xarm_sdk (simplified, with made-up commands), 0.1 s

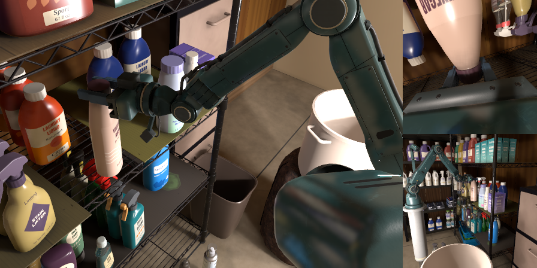R 613 183 1085, 95 28 -11, -28 96 0, 44. Camera 76 582 1528, 40 -64 -65, -80 -59 8
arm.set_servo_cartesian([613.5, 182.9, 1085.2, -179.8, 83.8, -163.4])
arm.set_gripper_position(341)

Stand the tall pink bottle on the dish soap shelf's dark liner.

arm.set_servo_cartesian([613.5, 182.8, 1094.2, -179.7, 83.8, -162.8])
arm.set_gripper_position(265)
